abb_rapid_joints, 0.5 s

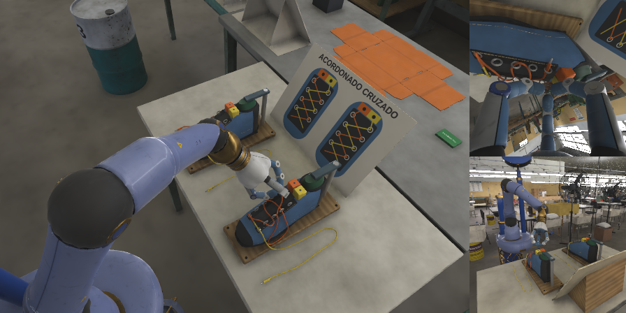R joints 19 25 46 109 -74 56 88, 590 25 168, 53 -43 -73, 74 -19 64, 12, tips 0 -14 132, 12 7 132, -12 7 133. Torso joints 454. Base. Camera 279 -277 856, 31 53 -79, 86 -50 0
MoveAbsJ [18.8,24.5,45.7,109.4,-74.0,56.1,88.4], vmax, fine, tool0;
g_MoveTo 11.9;
Set_thumb [0.0,-14.0,132.2];
Set_index [11.8,7.1,132.5];
Set_middle [-12.1,7.1,132.5];
Set_torso [454.4];
Set_base [0.0,0.0,0.0];

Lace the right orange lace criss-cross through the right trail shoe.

MoveAbsJ [-11.4,48.5,31.1,78.0,-75.1,101.1,106.1], vmax, fine, tool0;
g_MoveTo 12.1;
Set_thumb [0.0,-14.1,132.1];
Set_index [11.9,7.1,132.4];
Set_middle [-12.4,6.7,132.7];
